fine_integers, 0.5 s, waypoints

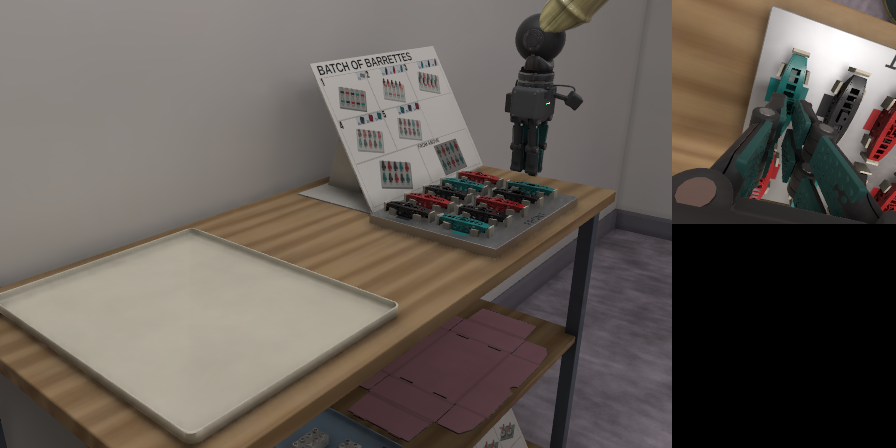R 540 -659 79, 1 0 -100, 10 99 0, 9. Base. Camera 157 535 411, 53 -77 -35, -82 -57 -1
54000,-65924,7859,1586,31286,21,872,0,0,0

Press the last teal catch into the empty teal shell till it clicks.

54089,-66116,6274,1586,31286,20,1,-1,1,2
